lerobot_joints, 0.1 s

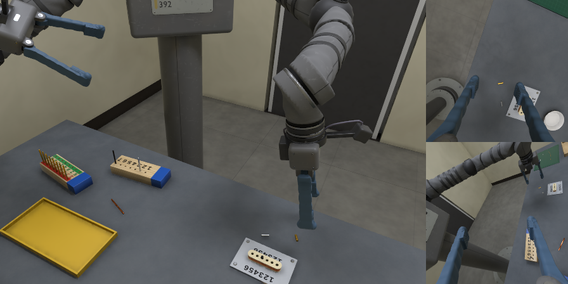R joints 13 57 8 118 -89 102 -55, 395 -237 315, 3 90 -43, 89 -22 -40, 124. L joints 77 14 -83 56 -148 105 68, 695 147 85, 13 16 -98, 85 -52 3, 77. Camera 1090 -145 548, -80 19 -57, 23 97 1
{"right_j1.pos": 13.0, "right_j2.pos": 56.5, "right_j3.pos": 7.6, "right_j4.pos": 118.5, "right_j5.pos": -89.0, "right_j6.pos": 102.4, "right_j7.pos": -54.7, "right_grip.pos": 100, "left_j1.pos": 77.0, "left_j2.pos": 14.5, "left_j3.pos": -83.0, "left_j4.pos": 56.2, "left_j5.pos": -147.5, "left_j6.pos": 104.9, "left_j7.pos": 67.7, "left_grip.pos": 62}

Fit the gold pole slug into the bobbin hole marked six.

{"right_j1.pos": 12.9, "right_j2.pos": 56.5, "right_j3.pos": 7.8, "right_j4.pos": 118.5, "right_j5.pos": -88.9, "right_j6.pos": 102.3, "right_j7.pos": -54.7, "right_grip.pos": 100, "left_j1.pos": 78.4, "left_j2.pos": 5.8, "left_j3.pos": -90.3, "left_j4.pos": 43.3, "left_j5.pos": -145.8, "left_j6.pos": 103.2, "left_j7.pos": 75.8, "left_grip.pos": 62}
